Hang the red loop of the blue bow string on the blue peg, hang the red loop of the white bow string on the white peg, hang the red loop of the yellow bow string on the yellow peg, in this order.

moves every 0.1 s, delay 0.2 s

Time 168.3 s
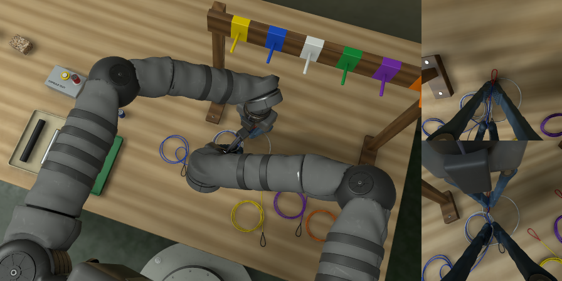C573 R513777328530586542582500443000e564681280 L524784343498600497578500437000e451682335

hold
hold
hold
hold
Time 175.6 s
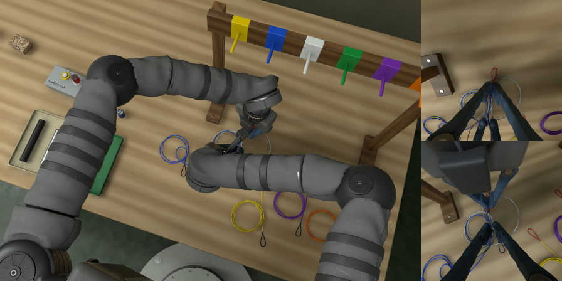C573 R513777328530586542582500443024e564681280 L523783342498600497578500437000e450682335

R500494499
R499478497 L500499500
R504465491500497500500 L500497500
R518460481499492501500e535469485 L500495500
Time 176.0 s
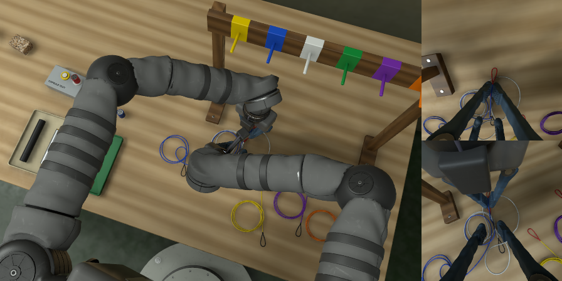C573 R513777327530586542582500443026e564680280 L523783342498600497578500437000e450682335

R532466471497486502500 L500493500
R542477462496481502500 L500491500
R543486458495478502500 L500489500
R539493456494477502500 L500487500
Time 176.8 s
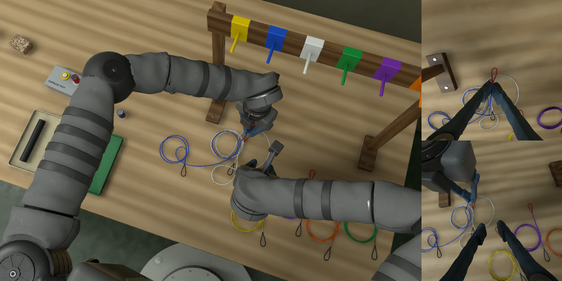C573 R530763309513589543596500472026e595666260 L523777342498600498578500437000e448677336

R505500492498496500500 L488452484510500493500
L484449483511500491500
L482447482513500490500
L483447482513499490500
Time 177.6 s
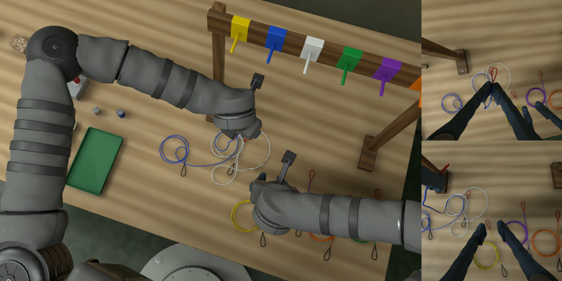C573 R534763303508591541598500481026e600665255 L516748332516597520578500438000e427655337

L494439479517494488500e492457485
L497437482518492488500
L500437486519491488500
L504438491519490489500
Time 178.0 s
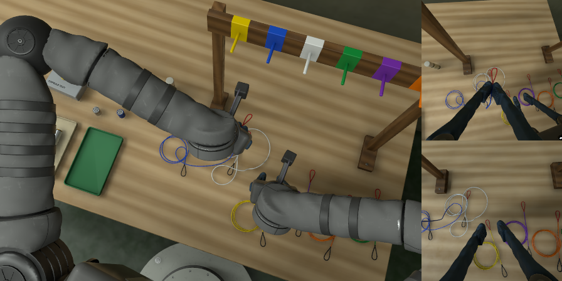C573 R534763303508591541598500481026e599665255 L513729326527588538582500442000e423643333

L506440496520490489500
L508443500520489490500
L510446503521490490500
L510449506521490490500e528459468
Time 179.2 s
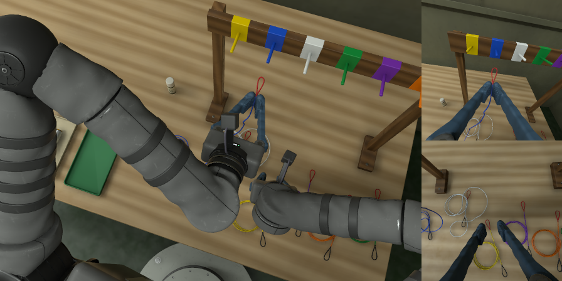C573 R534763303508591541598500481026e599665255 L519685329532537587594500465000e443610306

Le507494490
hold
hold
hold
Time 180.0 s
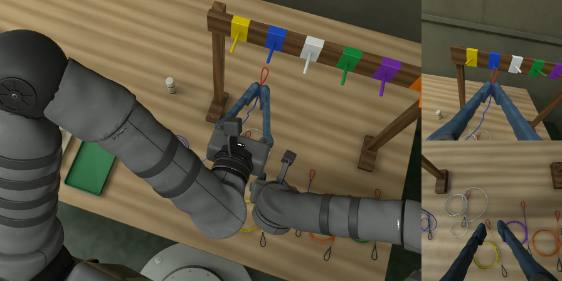C573 R534763303508591541598500481026e599665255 L521681330531528591594500467000e446607302

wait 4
R497502503 L499500501502503499500
R492504507500501500500 L499500502503505498500
R487507512500502500500 L499499504505507498500e494497499
R482510516 L499499505505508498500e494494494
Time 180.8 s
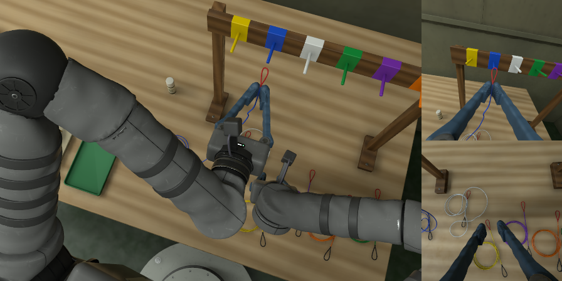C573 R533763304508591541598500481026e599665256 L520681330533527591594500466000e445607302

R477512520500503500500 L501500509504507498500e497491488
R473514524500504500500 L503501513503505499500e500489485
R470516526500504500500 L505502517e503491486
R469516527501504500500 L506503520501502500500e504494489
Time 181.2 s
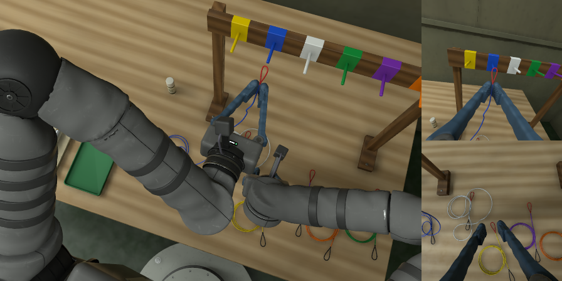C573 R528766309509591541598500479026e592669263 L520680332540522589591500459000e444604299

R471515524501503500500 L507503521500501500500e504496493
R475513522501503500500 L507504522e505498495
R480510517 L507504523e507499495
R484508514500502500500 L507506522e509499494
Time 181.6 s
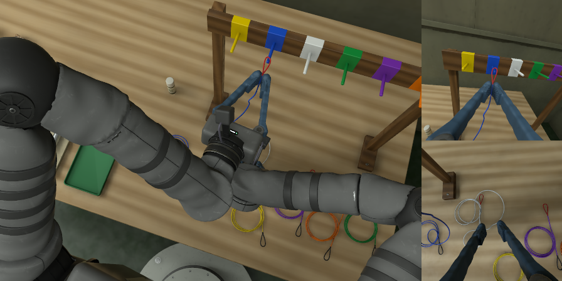C573 R519771317511591540597500474026e582674271 L522681338542521588590500457001e445603296

L505505516e508499495
hold
hold
R499500501
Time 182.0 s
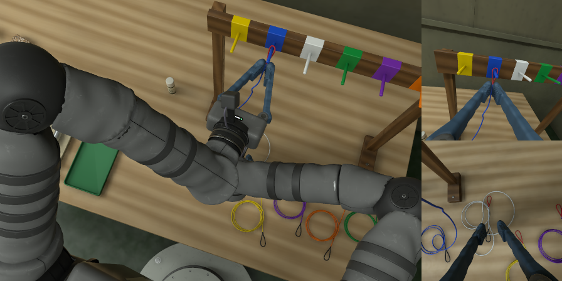C573 R515773321512591540596499472026e578676274 L525683344542521588590500457000e448603295

hold
hold
hold
hold
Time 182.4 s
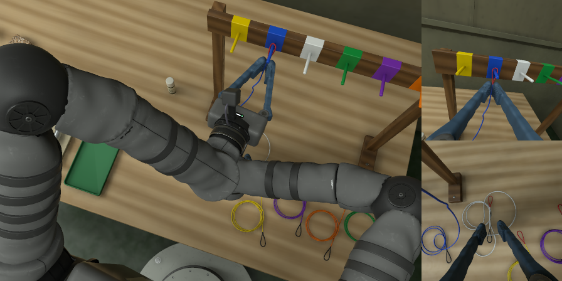C573 R514773321512591540596500472026e577676274 L525683345542521588590500457000e448603295

hold
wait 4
R500504501500499500500 L500500500500500500511
R500508501500498500500 L500500499
R501513502500496500500 L497498493
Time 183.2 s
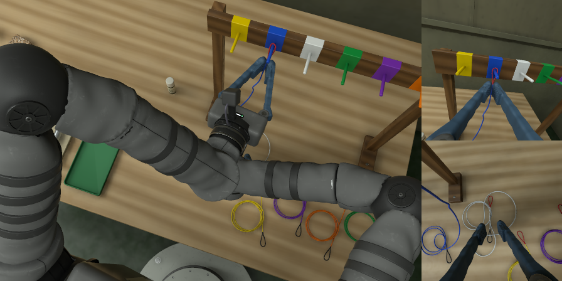C573 R514773321512591540596500472026e578676274 L525683345542521588590500457000e448603295

R500517503500495500500 L493497485
R500518503 L488494474
R500519503500496500500e502516498 L484493464499499501500
R500517503 L481494458496498502500
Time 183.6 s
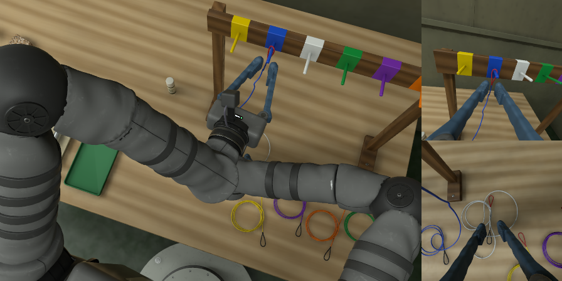C573 R514777322510591541597499476026e578679274 L524683342542521588590500457017e447601293

R501515502 L480497456493496503500e489485478
R501513501 L482499462492496503500
R501511501 L485500469493496503500
L490501480
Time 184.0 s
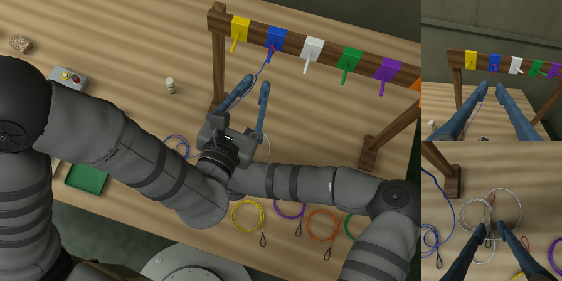C573 R514783323509591541598499479026e578683274 L518681330540525588591500459017e444597287

hold
R500502500
hold
hold
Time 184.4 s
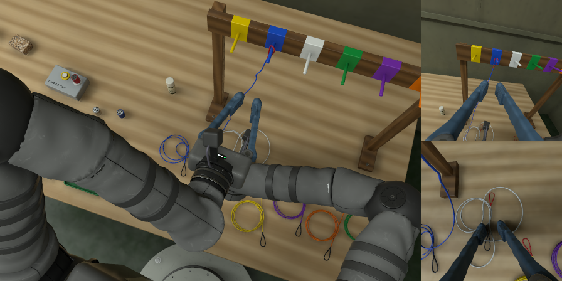C573 R515784323509591541598500479026e578684274 L515681324537530588592500462017e442596285

hold
hold
hold
hold
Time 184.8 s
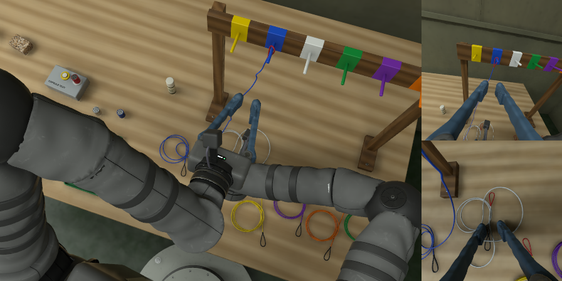C573 R515784323509591541598500479026e578684274 L514681324536531588592500462017e442596285

hold
hold
hold
hold
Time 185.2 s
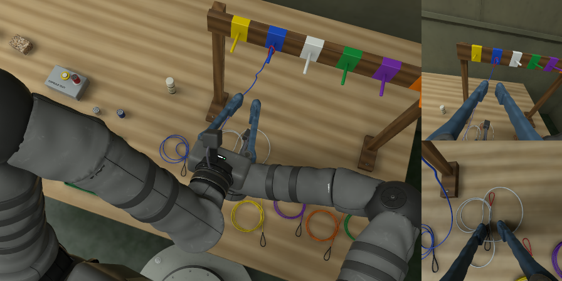C573 R515784323509591541598500479026e578684274 L514681324536531588592500462017e442596285

hold
hold
hold
hold
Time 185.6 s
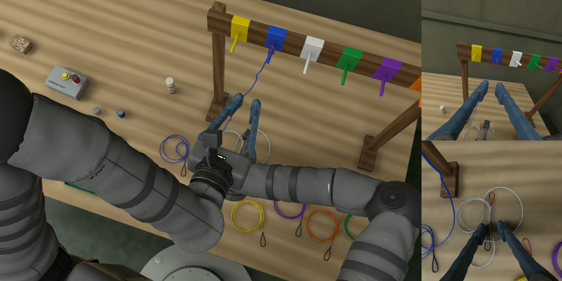C573 R515784323509591541598500479026e578684274 L514681324536531588592500462017e442596285

hold
hold
hold
R500502500500499500490
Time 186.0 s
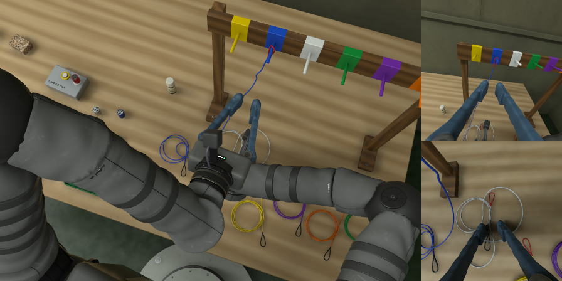C573 R515784323509591541598500479026e578684274 L514681324536531588592500462017e442596285

R500502500500499500490
R500502500500500500490
R500502500500500500480
hold
hold
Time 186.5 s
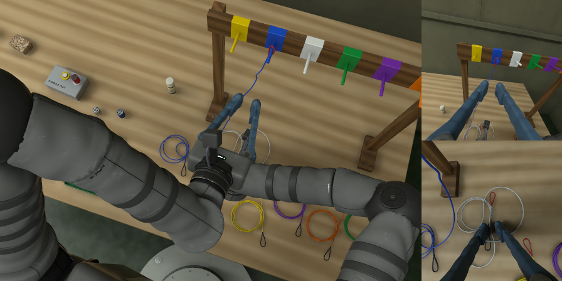C573 R514785323509591541598500479016e578684274 L514681324536531588592500462017e442596285

hold
hold
R501501500
hold
L500500500499500500500
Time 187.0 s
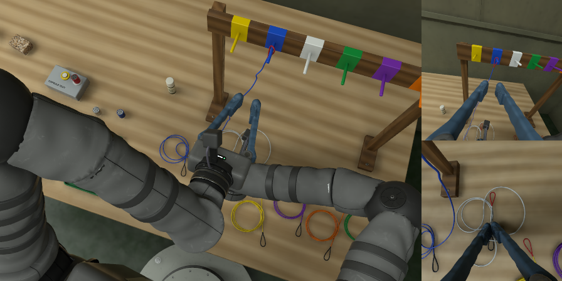C573 R514785323509591541598500479000e578685274 L514681324536531588592500462017e442596285

R501498500502500499500 L500506499497500501500
R501495500504500499500 L500514499493500503500
R500491500505500499500 L500527498488500505500
R500488500506500499500 L500537497483501507500
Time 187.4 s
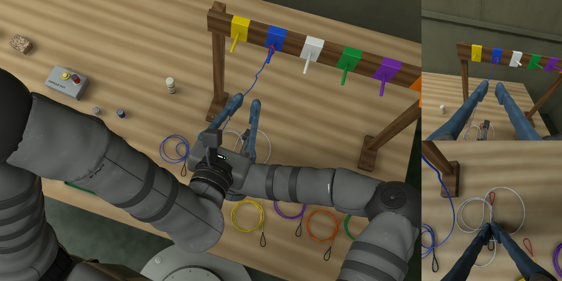C573 R514784323509590542598500479000e578684274 L514682324536532587592500462017e442596286

R500487500507500499500 L499546496479501509500e490520538
R500488500506500499500 L499551495476501509500e489524541
R500491501505500499500 L499553495475501510500e489527542
L499554495474502510500e490530542
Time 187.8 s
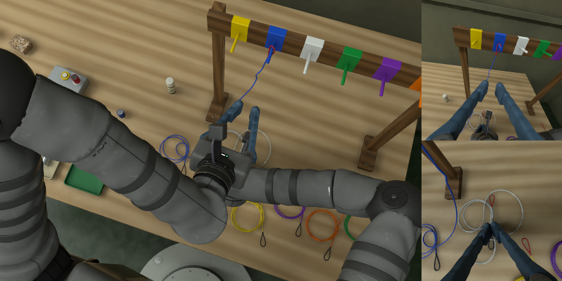C573 R515781323510588547598500479000e578682274 L514693323534549580592500461017e440602297

L499555495474502510500
L499556496474502510500
L500557498475502510500
L500559501475502511500
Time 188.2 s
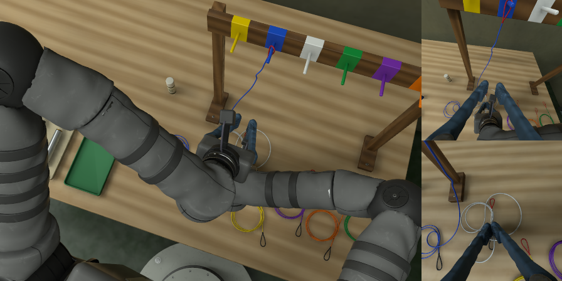C573 R514779323511586550598500479000e578681274 L514709321528572564592500460017e438611309

L501560504475502511500e501545537
L502563508475502511500e503548535
L504565511475502510500e506552533
L505568514475502510500
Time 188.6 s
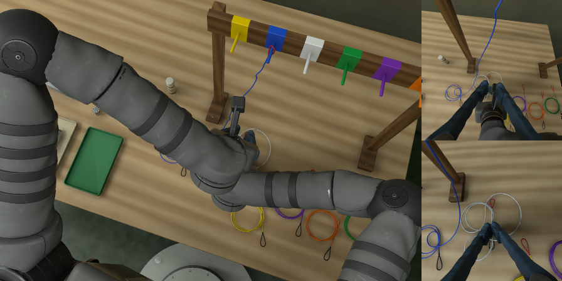C573 R514779323511586550598500479000e578681274 L514728322519589542591501458017e438624321

L505570516475502510500
L506572518476501510500
L506573519479501509500
L506572519483501508500
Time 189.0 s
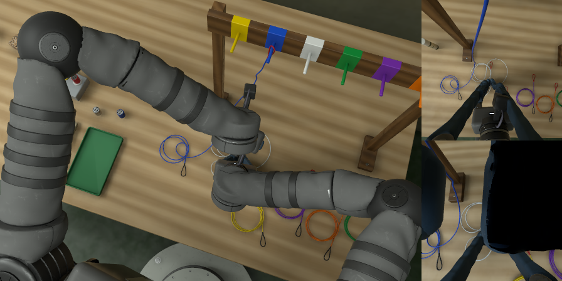C573 R514779323511586550598500479000e578681274 L516748326508598517590500457017e442643330

L505563516488500505500
L504551513493500503500
L502533509
L501518505
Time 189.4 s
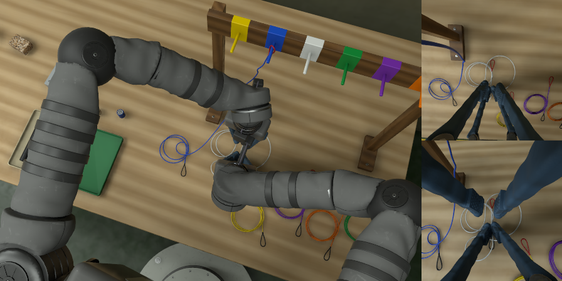C573 R514779323511586550598500479000e578681274 L518769332499600498590500456017e448661334

hold
hold
hold
hold
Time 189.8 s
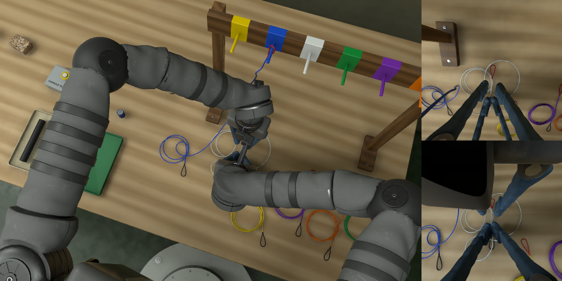C573 R514779323511586550598500479000e578681274 L518776333498600497590500456017e449665335

hold
hold
hold
hold
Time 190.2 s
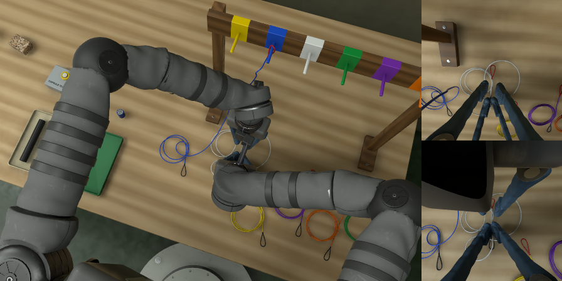C573 R514779323511586550598500479000e578681274 L518776333498600497590500456017e449665335

hold
hold
hold
hold
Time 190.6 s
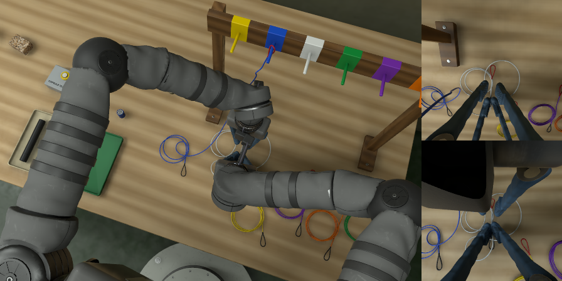C573 R514779323511586550598500479000e578681274 L518776333498600497590500456017e449665335

hold
hold
hold
hold
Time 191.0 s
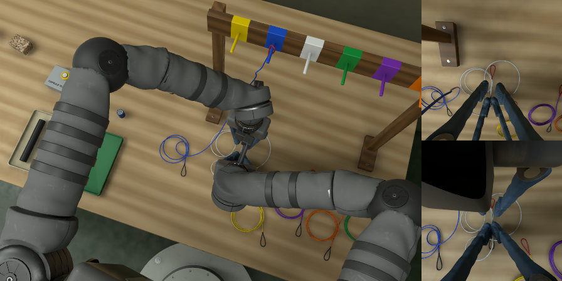C573 R514779323511586550598500479000e578681274 L518776333498600497590500456017e449665335

hold
hold
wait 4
L499504499500498500500
L498509498500495500500
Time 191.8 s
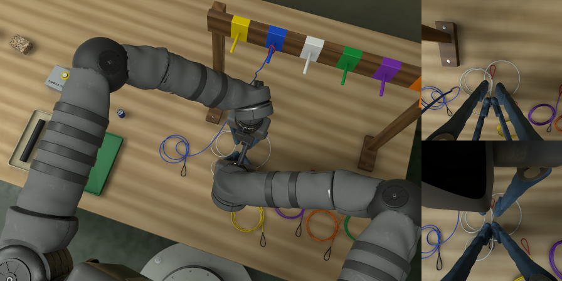C573 R514779323511586550598500479000e578681274 L518776333498600497590500456017e449665335

L497515497500493500500
L497519497500493500500
L498520497
L499519498
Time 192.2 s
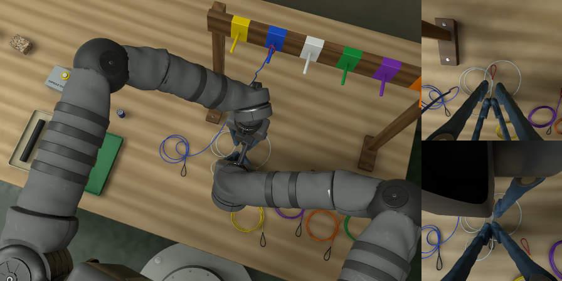C573 R514779323511586550598500479000e578681274 L518778333499600497592500460017e449667335

L500514499
hold
hold
hold
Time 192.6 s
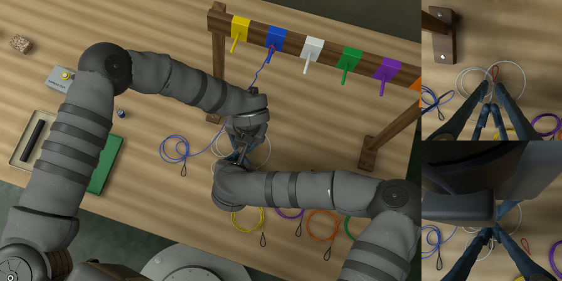C573 R514779323511586550598500479000e578681274 L517784332499600497593500463017e450670335

hold
L500500500500500500483
hold
hold
hold
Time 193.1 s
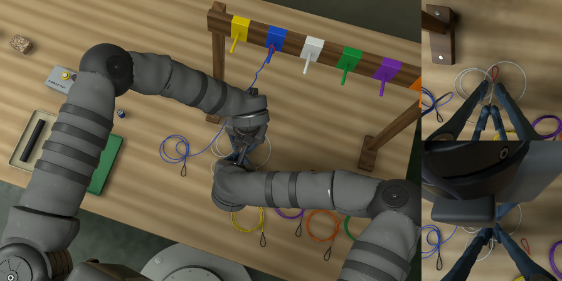C573 R514779323511586550598500479000e578681274 L517784332499600497593500463017e450670335

hold
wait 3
R500500500500500500526
hold
hold
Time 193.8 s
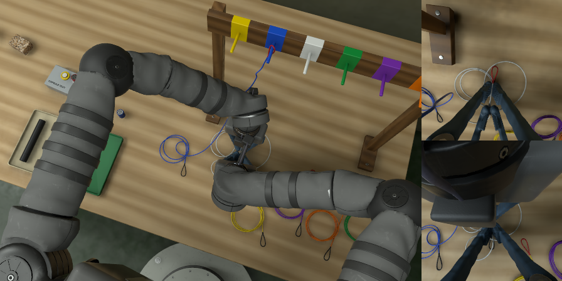C573 R514779323511586550598500479000e578681274 L517784332499600497593500463000e450670335

hold
hold
hold
R500492497 L500499500
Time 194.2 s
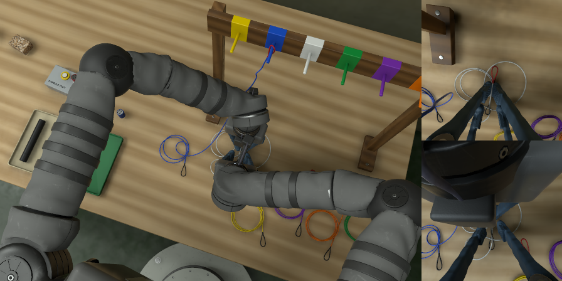C573 R514779323511586550598500479026e578681274 L517784332499600497593500463000e450670335

R500478493 L500498500
R508468485499500500500 L500497500
R521467476498500500500 L500496500
R532475466497496501500 L500493500
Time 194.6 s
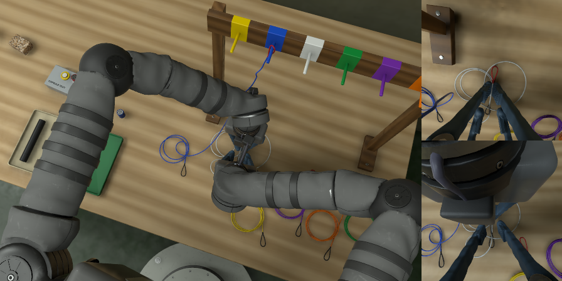C573 R515775322511586550598500479026e579678273 L517784332499600497593500463000e450670335

R535486459496490503500 L500489500
R529494456496484504500 L500481499
R520499456496480505500 L499471496
R513502458497478505500 L498458493502500499500
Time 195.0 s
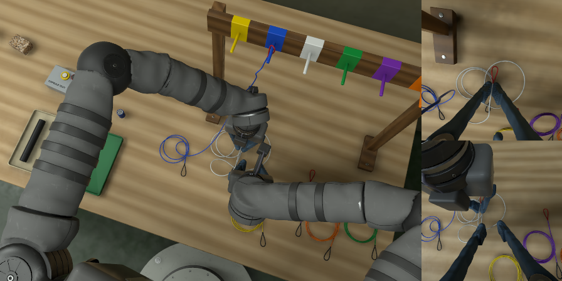C573 R524769310505588548599502487026e592671263 L517781332499600497593500463000e449668335

R509503460497477505500 L496447490504500498500e487455495
R507504461497476505500e536502456 L495437488509500497500
R505504462496476505500e534506454 L495431485513500495500
R504505463496477505500e531510454 L494429484518499494500
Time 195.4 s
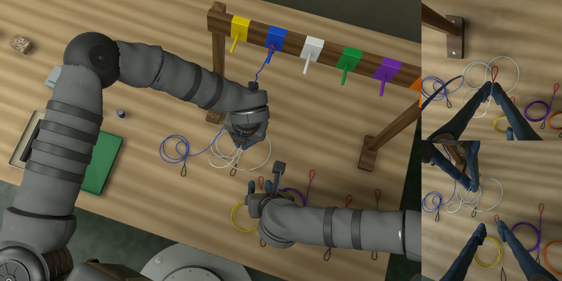C573 R528769298489589545599506511026e605670250 L516767330501600501593499463000e446656334

R504505464496478505500e527511455 L494429483521499493500
R503507469497481504500e522511462 L495430484523499492500
R503509476497485503500e515512471 L496431484524500492500
R502509484498490502500 L499431486524499492500
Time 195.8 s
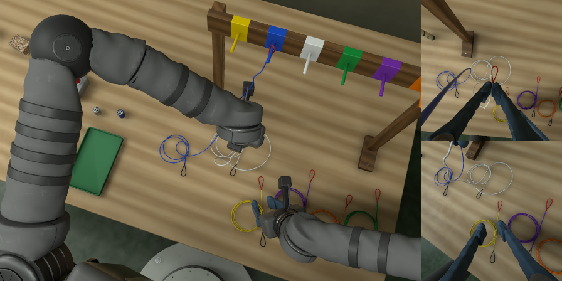C573 R529771287475589537593512534026e613673236 L515745325509597522593499464000e441636327

R501507492 L504431488524499492500
L512430491524499492500
L521430494524499492500
L528430498524499492500
